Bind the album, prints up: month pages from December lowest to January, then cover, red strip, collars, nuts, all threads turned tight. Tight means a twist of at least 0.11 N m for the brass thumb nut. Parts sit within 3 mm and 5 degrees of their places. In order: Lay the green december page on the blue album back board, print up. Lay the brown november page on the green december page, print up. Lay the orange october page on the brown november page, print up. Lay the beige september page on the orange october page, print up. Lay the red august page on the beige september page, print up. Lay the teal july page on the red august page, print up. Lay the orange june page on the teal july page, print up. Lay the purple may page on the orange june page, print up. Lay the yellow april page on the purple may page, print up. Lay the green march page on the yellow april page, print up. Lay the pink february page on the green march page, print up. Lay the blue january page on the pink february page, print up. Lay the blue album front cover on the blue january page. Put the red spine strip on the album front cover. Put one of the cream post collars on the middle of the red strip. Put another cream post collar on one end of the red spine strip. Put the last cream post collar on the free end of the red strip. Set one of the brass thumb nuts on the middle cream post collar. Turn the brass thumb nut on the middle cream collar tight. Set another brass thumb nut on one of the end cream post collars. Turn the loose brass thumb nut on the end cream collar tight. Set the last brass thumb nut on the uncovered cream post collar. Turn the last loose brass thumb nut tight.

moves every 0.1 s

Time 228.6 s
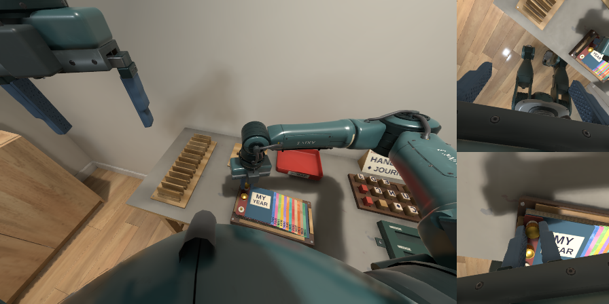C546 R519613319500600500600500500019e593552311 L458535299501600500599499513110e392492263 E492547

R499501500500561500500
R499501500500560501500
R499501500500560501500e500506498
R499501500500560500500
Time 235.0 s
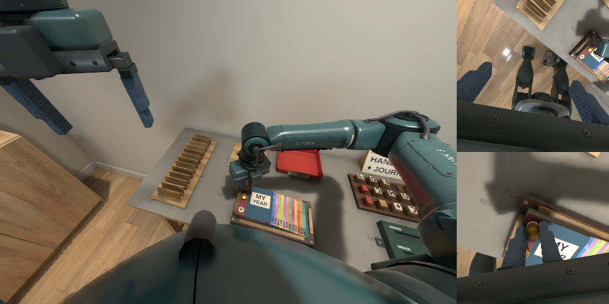C546 R519614319500600500598500522019e593552311 L458535299501600500599499513110e392492263 E492547

R500500501500560500500e500505499
R500500500500560500500
R500500500500560500500
R500500500500560500500
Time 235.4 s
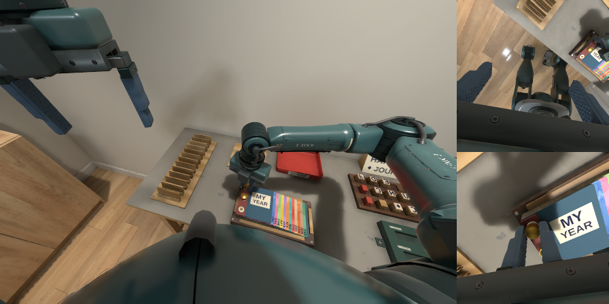C546 R519614319500600500578500437019e593555310 L458535299501600500599499513110e392492263 E492547

R500500500500560500500
R500500500500557500500e501506498
R500500500500536500500
hold
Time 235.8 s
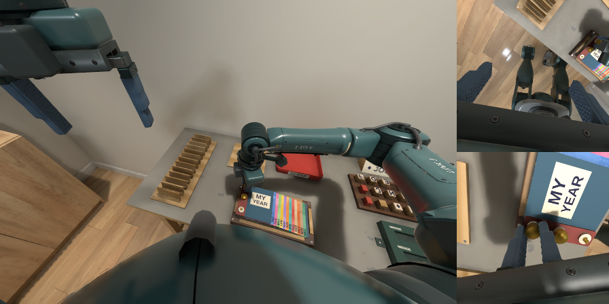C546 R519614319500600500514500401019e593558310 L458535299501600500599499513110e392492263 E492547

hold
hold
R500500500500500500510
R500500500500500500508
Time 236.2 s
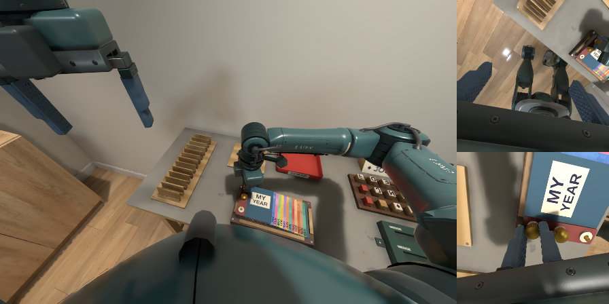C546 R519614319500600500512500401024e593558310 L458535299501600500599499513110e392492263 E492547

hold
hold
R500500500500487500500
R500500500500463500500
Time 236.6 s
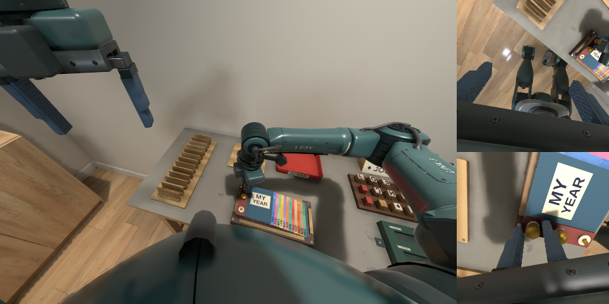C546 R519614319500600500527500404027e593558310 L458535299501600500599499513110e392492263 E492547

R500500500500446500500
R500500500500440500500
R500500500500440500500e501488503
R500500500500440500500
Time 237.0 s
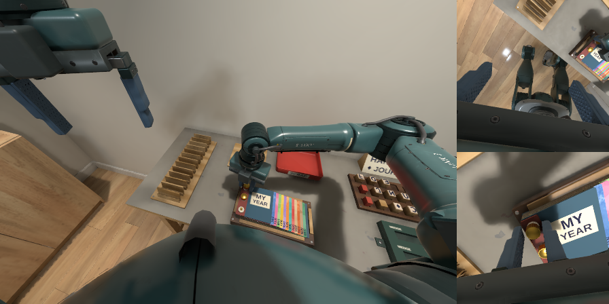C546 R519614319500600500592500460027e593554311 L458535299501600500599499513110e392492263 E492547

R500499500500440500500
R500500500500439500500
R500500500500440500500
R500500500500440500500
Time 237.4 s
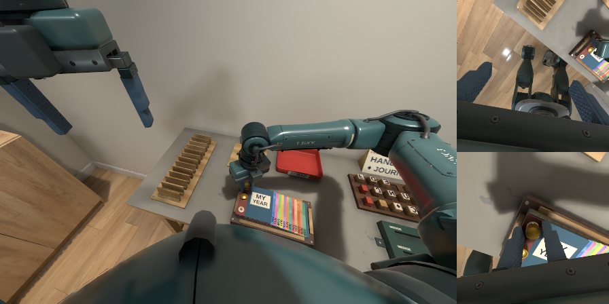C546 R519614319500600500588500547027e593551311 L458535299501600500599499513110e392492263 E492547

R500500500500440500500
R500500500500440500500e500491502
R500500500500440500500
R500500500500440500500
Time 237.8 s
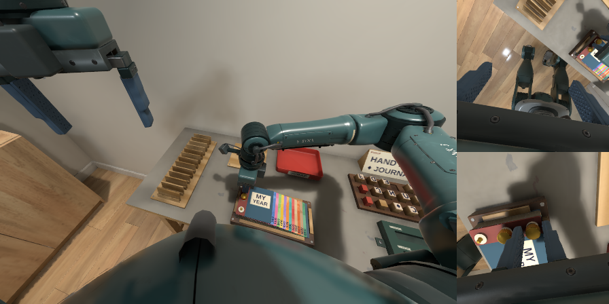C546 R519614319500600500518500598027e592548312 L458535299501600500599499513110e392492263 E492547

R500500500500441500500
R500500500500440500500
R500500500500440500500e498491502
R500500500500440500500
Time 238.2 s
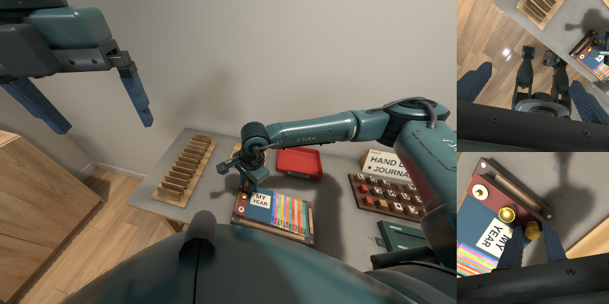C546 R519614319500600500434500575027e592545313 L458535299501600500599499513110e392492263 E492547

R501500500500440500500
R501500500500440500500
R500500500500439500500
R500500500500440500500
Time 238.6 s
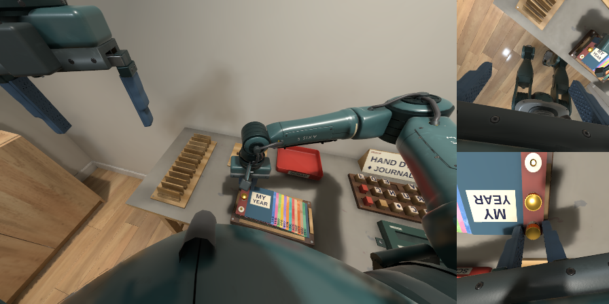C546 R519614319500600500400500495027e592543313 L458534299501600500599499513110e392492263 E492547

R500500500500440500500e499492501
R500500500500440500500
R500500501500440500500
R500500500500440500500
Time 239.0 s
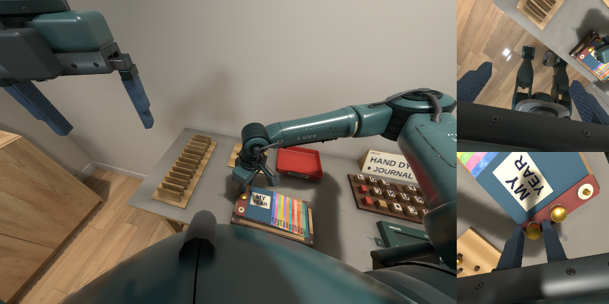C546 R519614319500600500441500419027e591541313 L458535299501600500599499513110e392492263 E492547

R500499500500453500485
R500500500500477500500
hold
hold
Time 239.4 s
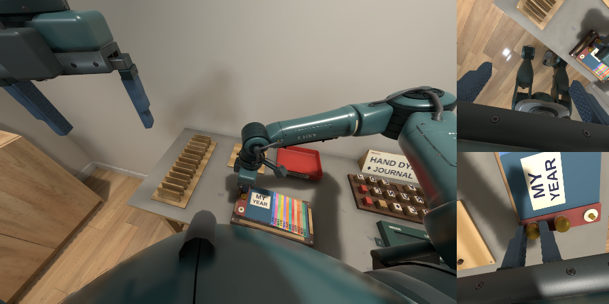C546 R519614319500600500470500405019e591540314 L458535299501600500599499513110e392492263 E492547

R500500500500514500500
R500500500500537499492
R500500500500554499500e501503500
R500500500500559500500
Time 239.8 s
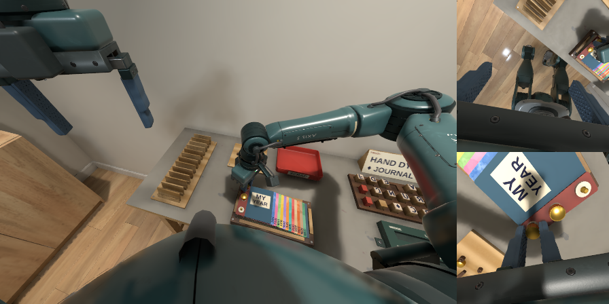C546 R519614319500600500422500438019e591541314 L458535299501600500599499513110e392492263 E492547

R500500500500560500500
R500500500500560500500e502504499
R500500500500560500500
R500500500500560500500
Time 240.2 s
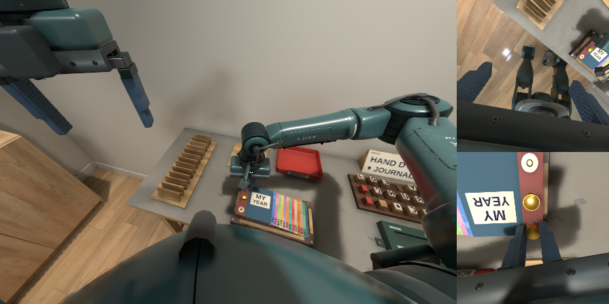C546 R519614319500600500402500522019e592543313 L458535299501600500599499513110e392492263 E492547

R500500500500561500500
R500500500500561500500e501505499
R500500500500560500500
R500500500500560500500
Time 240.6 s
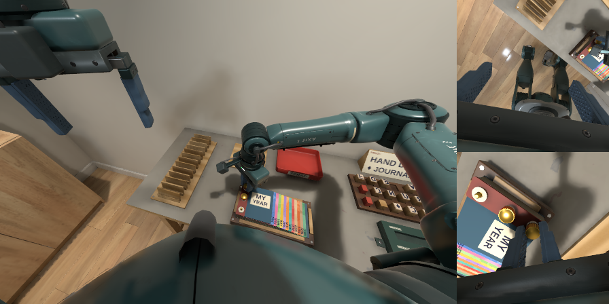C546 R519614319500600500456500590019e592546313 L458535299501600500599499513110e392492263 E492547

R500500500500560500500e501505499
R500500500500561500500
R500500500500560500500
R500500500499560500500
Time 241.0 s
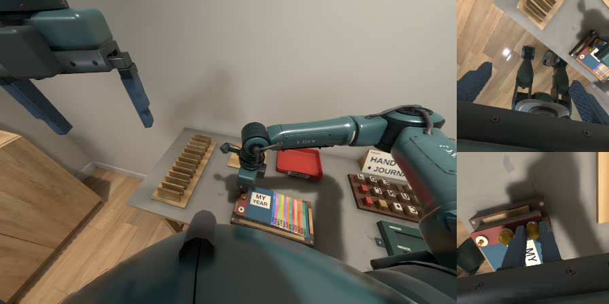C546 R519614319500600500543500590019e593549312 L458535299501600500599499513110e392492263 E492547

R500500500499560500500e501504499
R500500500500561500500
R500500500500560500500
R500500500500561500500
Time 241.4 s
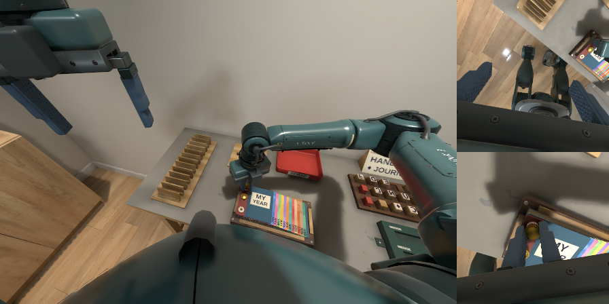C546 R519614319500600500598500522019e593551311 L458535299501600500599499513110e392492263 E492547

R500500500500560500500
R500500500500560500500e499505499
R500500500500560500500
R500500500500560500500
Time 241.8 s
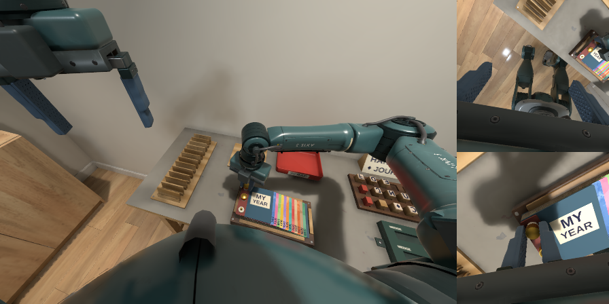C546 R519614319500600500578500437019e593554311 L458535299501600500599499513110e392492263 E492547

R499500500500560500500
R499500500500560500500
R499500500500547500500
R499500500500523501500
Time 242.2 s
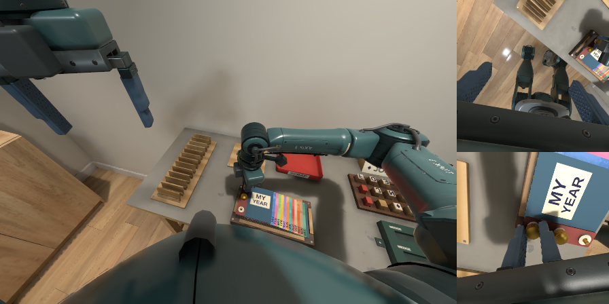C546 R519614319501600500514500401019e593559309 L458535299501600500599499513110e392492263 E492547

hold
hold
R499500500500500500510
R499500500500500500508
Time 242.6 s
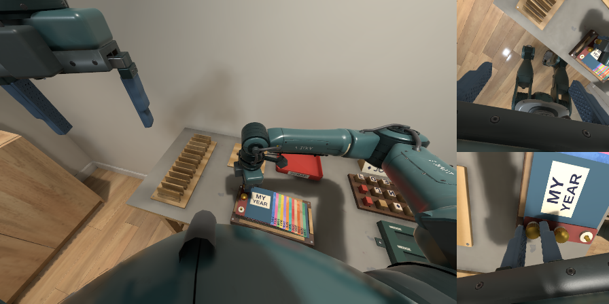C546 R519614319500600500512500401025e593559309 L458535299501600500599499513110e392492263 E492547

hold
hold
R501500500500495500500e501496501
R501500500500475500500e501492502
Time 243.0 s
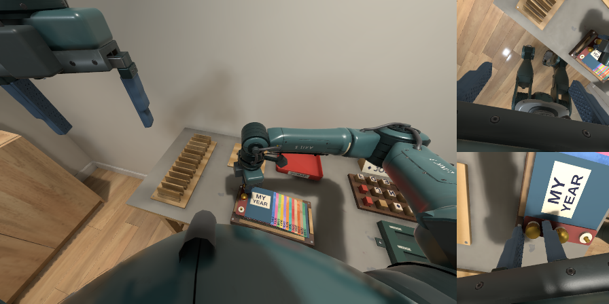C546 R519614319500600500520500402027e593558310 L458535299501600500599499513110e392492263 E492547

R500500500500453500500
R500500500500442500500
R500500500500440500500
R500500500500439500500
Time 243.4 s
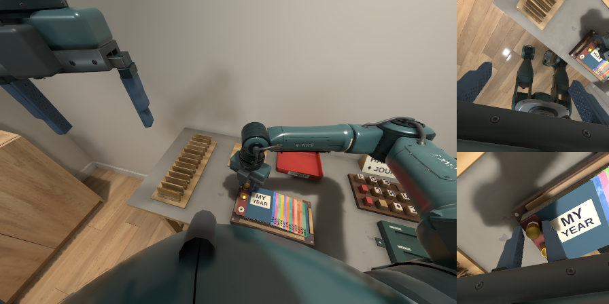C546 R519614319500600500587500450027e593555310 L458535299501600500599499513110e392492263 E492547

R500500500500440500500
R500500500500440500500e499489503
R500500500500440500500
R500500500500440500500
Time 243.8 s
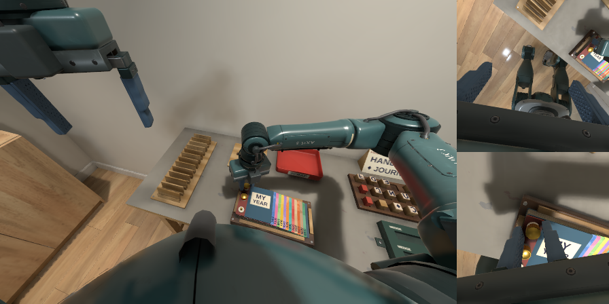C546 R519614319500600500593500537027e593551311 L458535299501600500599499513110e392492263 E492547

R500500500500440500500
R500500500500440500500
R500500500500440501500
R500500500500440501500e501491501
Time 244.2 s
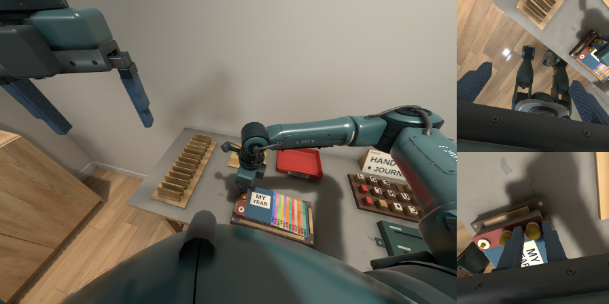C546 R519614319500600500529501596027e593549312 L458535299501600500599499513110e392492263 E492547

R501500500500440500500
R500500500501439500500
R500500500500440500500
R500500500500440500500
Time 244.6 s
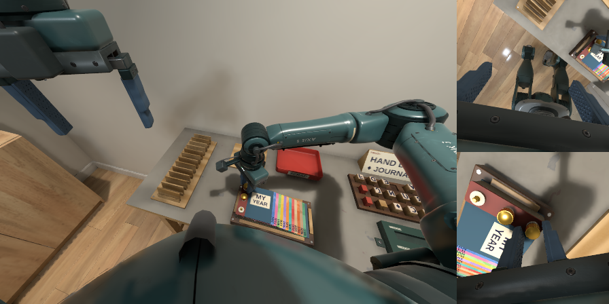C546 R519614319500600500443500582027e592546313 L458535299501600500599499513110e392492263 E492547

R500500500500440500500
R500500500500440500500e498491502
R500500500500440500500
R500500500500440500500
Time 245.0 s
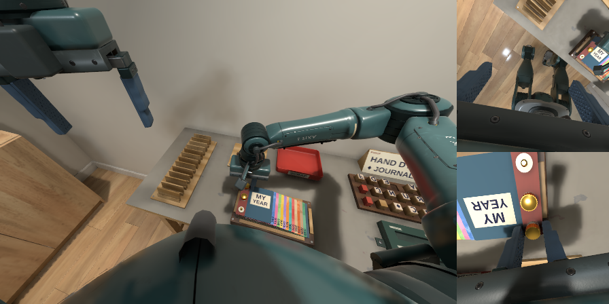C546 R519614319500600500400500507027e592543313 L458535299501600500599499513110e392492263 E492547

R500500500500440500500
R500500500500439500500
R500500500500440500500
R500500500500440500500e499493501
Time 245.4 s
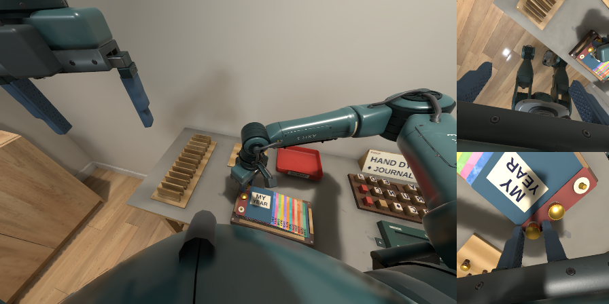C546 R519614319500600500432500426027e591541313 L458535299501600500599499513110e392492263 E492547

R500500500500444500485
R500500500500464500500
hold
R501500500500498500500
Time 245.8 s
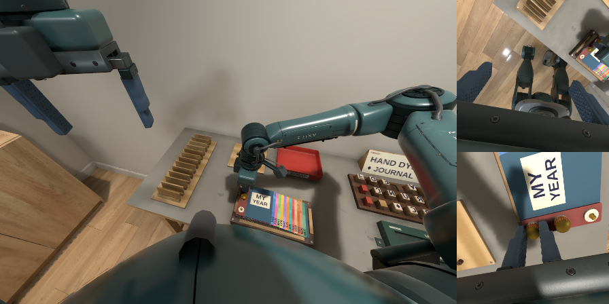C546 R519614319500600500469500405019e591540314 L458535299501600500599499513110e392492263 E492547

R501500500500504500500
R501500500500525500492
R500500500500548500500
R500500500500559500500e499502500
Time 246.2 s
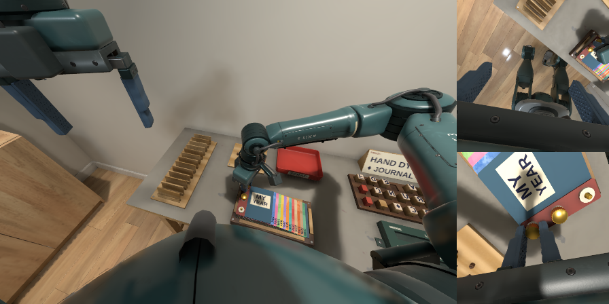C546 R519614319500600500429500429019e591541314 L458535299501600500599499513110e392492263 E492547

R500500500500560500500
R500500500500560500500
R500500500500560500500
R500500500500560500500
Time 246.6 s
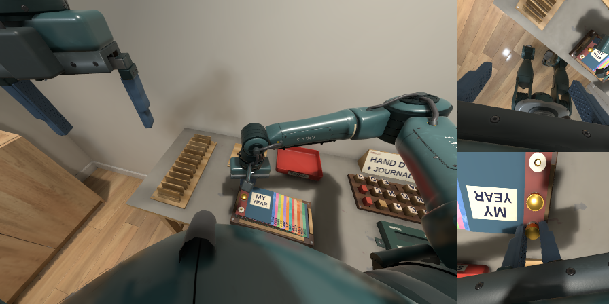C546 R519615319500600500401500511019e591543313 L458535299501600500599499513110e391492263 E492547

R500500500500560500500
R500500500500560500500e502505499
R500500500500560500500
R500500500500561500500
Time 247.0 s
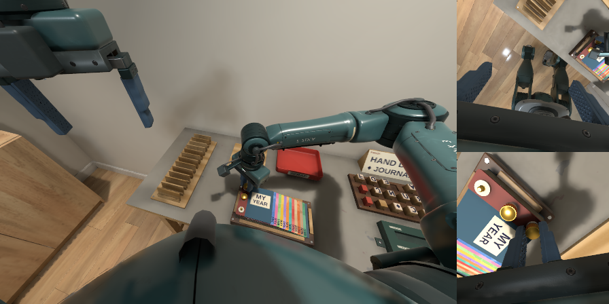C546 R519614319500600500447500585019e592546313 L458535299501600500599499513110e392492263 E492547

R500500500500561501500e501503499
R500500500500560501500
R500500500500560500500
R500500500500560500500
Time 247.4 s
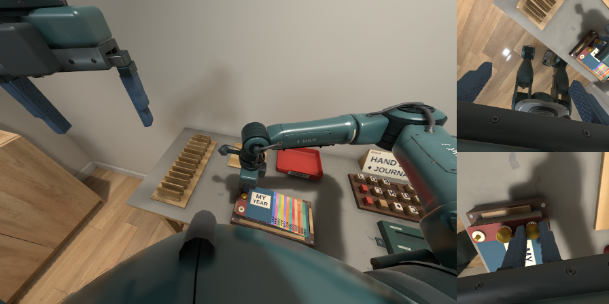C546 R519614319500600500533500594019e593547312 L458534299501600500599499513110e392492263 E492547

R500500500500560500500
R500500500500560500500
R499500500499561500500
R499500500500561500500e500505499
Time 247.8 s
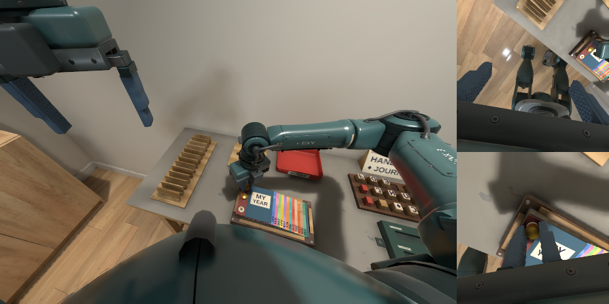C546 R519614319500600500595500532019e593551311 L458535299501600500599499513110e392492263 E492547

R500500500500560500500
R500500500500559500500
R500500500500560500500
R500500500500560500500e500507498
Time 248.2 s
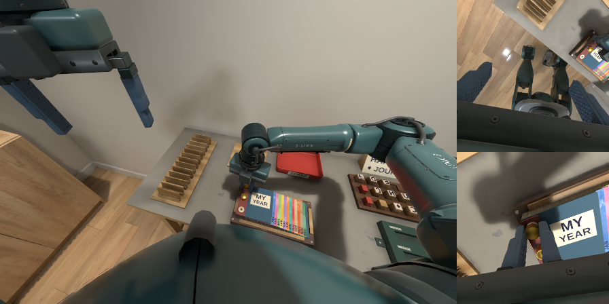C546 R519614319500600500584500446019e593555310 L458535299501600500599499513110e392492263 E492547

R500500500500560500500
R500500500500560500500
R500500500500557500500
R500500500500536500500e501503499
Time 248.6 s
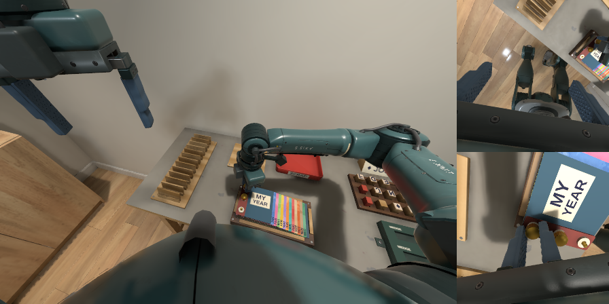C546 R519615319500600500517500401019e593559309 L458535299501600500599499513110e392492263 E492547

hold
hold
hold
R500500500500500500510
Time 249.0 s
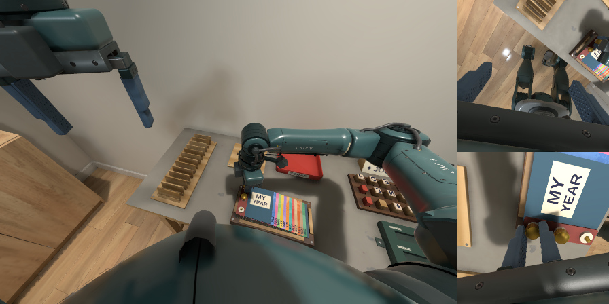C546 R519615319500600500513500401019e593558309 L458535299501600500599499513110e392492263 E492547

R500500500500500500508
hold
hold
R500500500500487500500
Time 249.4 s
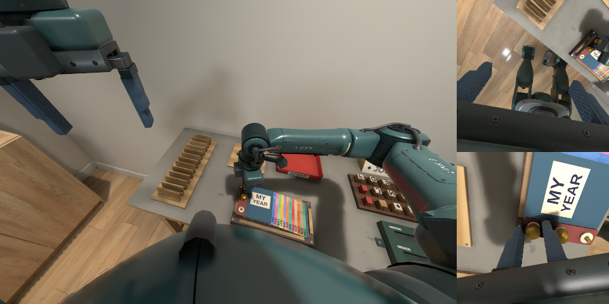C546 R519615319500600500515500401027e593558309 L458535299501600500599499513110e392492263 E492547

R500500500500464500500
R500500500500447500500
R500500500500443500500
R500500500500442500500e500490503
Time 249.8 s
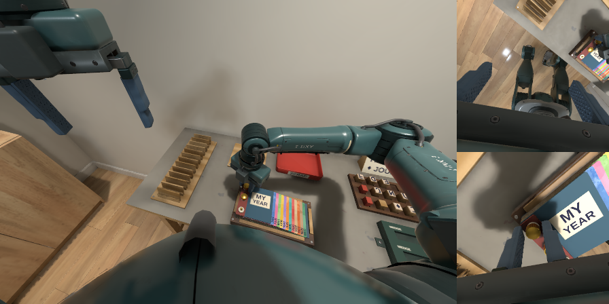C546 R519615319500600500579500439027e593556310 L458535299501600500599499513110e392492263 E492547

R500500500500442500500
R500499500500442500500
R500499500500442500500
R500500500500441500500
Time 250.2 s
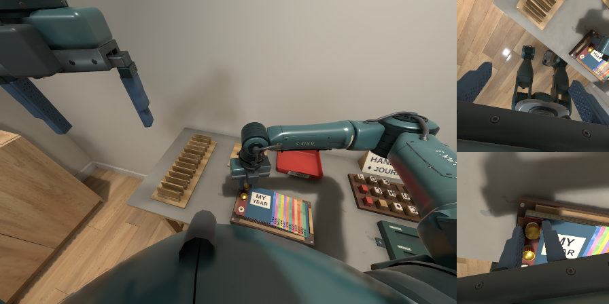C546 R519614319500600500598500521027e593552311 L458535299501600500599499513110e392492263 E492547

R500500500500442500500e500491502
R500500500500443501500
R500500500500442500500
R500500500500441500500
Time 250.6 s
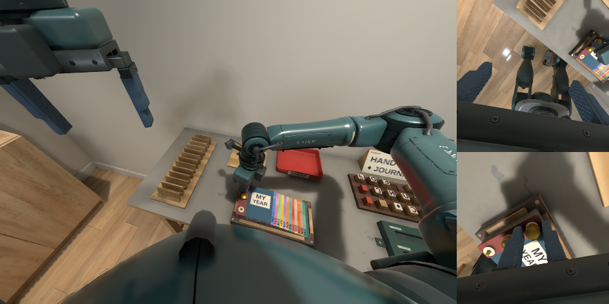C546 R519614319500600500547500588027e593549312 L458535299501600500599499513110e392492263 E492547

R500500500500442500500
R500500500500442500500e499491502
R500500500500442500500
R500500500500442500500
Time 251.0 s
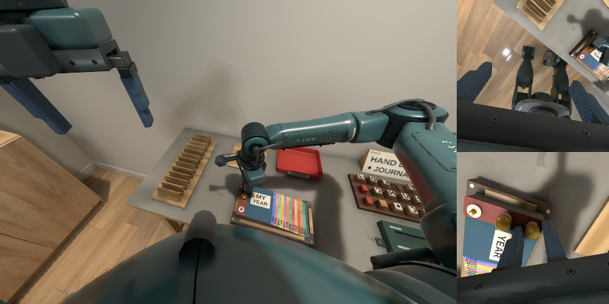C546 R519614319500600500463500593027e592546313 L458535299501600500599499513110e392492263 E492547

R500500500500442500500
R500500500500455500473
R500500500500478500500
hold
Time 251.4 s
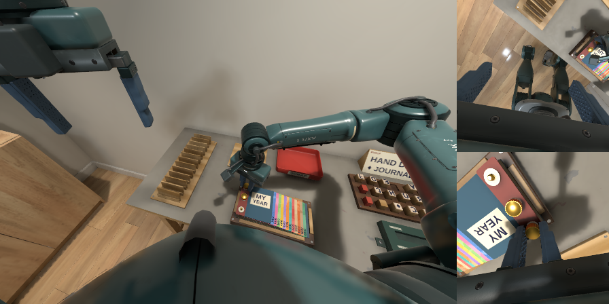C546 R519614319500600500421500562019e592545313 L458535299501600500599499513110e392492263 E492547

hold
R500500500500513500500
R500500500500536500500e500500500
R500500500500552500500
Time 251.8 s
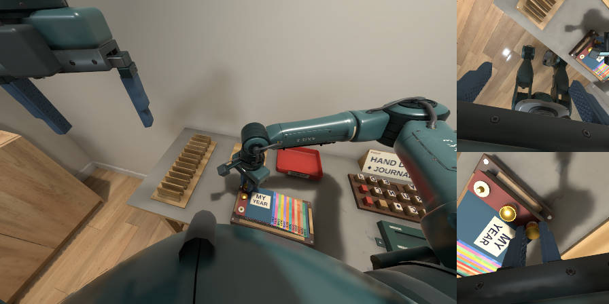C546 R519614319500600500447500585019e592545313 L458535299501600500599499513110e392492263 E492547

R500500500500557500500
R500500500500557500500
R500500500500557500500
R500500500500557500500
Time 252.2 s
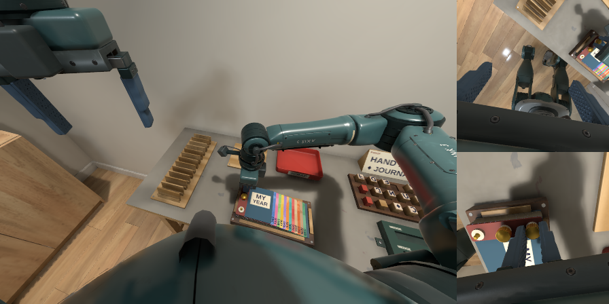C546 R519614319500600500529500596019e593548312 L458535299501600500599499513110e392492263 E492547

R500500500500557500500e501504499
R500500500500558500500
R500500500500558500500
R500500500500558500500
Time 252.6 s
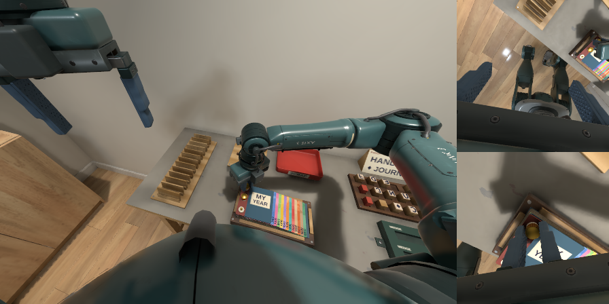C546 R519614319500600500591500541019e593551312 L458535299501600500599499513110e392492263 E492547

R499500500500558500500
R500500500500558500500e502506498
R499500500500558500500
R499500500500545500500
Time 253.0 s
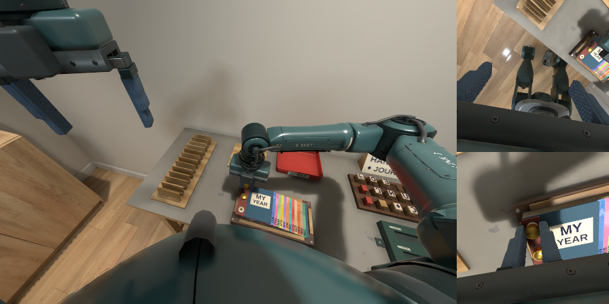C546 R519615319500600500592500460020e593554311 L458535299501600500599499513110e392492263 E492547

R499500500500523500500
hold
hold
R499500500500522501500
